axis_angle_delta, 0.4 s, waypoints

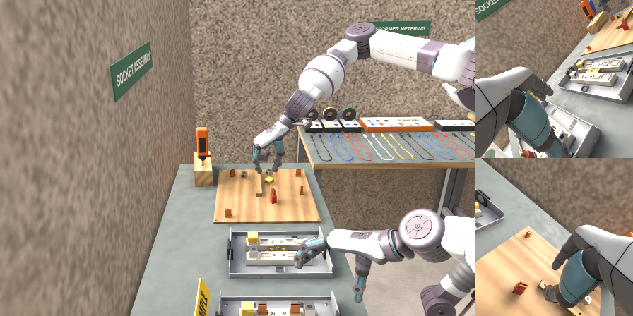R 710 -204 980, 1 -1 -100, 97 26 1, 20, tips 21 30 153, 23 86 155, 9 55 93. L 557 345 971, 31 -4 -95, -84 45 -30, 119, tips 21 14 152, 30 -130 154, 6 -130 154. Base. Camera 698 1068 1592, 9 -91 -41, -100 -9 -1

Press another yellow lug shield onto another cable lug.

right position: -1.4 -9.3 -0.9; rotation: -0.01 -0.01 -1.00 26.4; gripper: 2.0; thumb: 0.0 0.0 0.1; index: 0.0 0.0 0.0; middle: 0.0 -0.1 0.0
left position: 0.0 0.0 0.0; rotation: 0.91 0.06 0.40 0.1; index: 0.0 0.0 0.0; middle: 0.0 0.0 0.0
base: 0.0 0.0 0.0
